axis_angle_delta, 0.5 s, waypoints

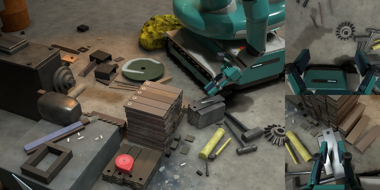R 330 -325 156, -11 -73 -67, -99 15 -1, 23. L 571 -39 285, 0 0 -100, 0 -100 0, 96. Camera 1208 -979 929, -74 30 -60, 39 92 -3

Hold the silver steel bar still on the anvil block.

right position: 0.2 1.6 5.4; rotation: -0.88 0.36 -0.32 0.6; gripper: 6.6
left position: 0.0 0.0 0.0
